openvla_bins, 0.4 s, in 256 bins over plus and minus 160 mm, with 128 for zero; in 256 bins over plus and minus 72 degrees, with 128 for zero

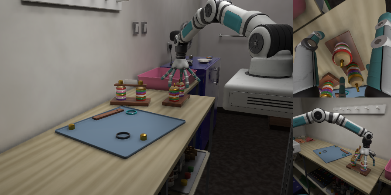R 201 -89 1593, 0 96 27, -23 26 -94, 152, tips 0 -82 147, 113 -36 129, 50 69 147, -50 69 147, -113 -37 129. Base. Camera 443, 0 -96 -27

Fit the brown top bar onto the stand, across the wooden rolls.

93 94 91 128 141 132 201 128 134 128 128 128 128 122 119 128 135 119 128 128 128 128 128 128 128
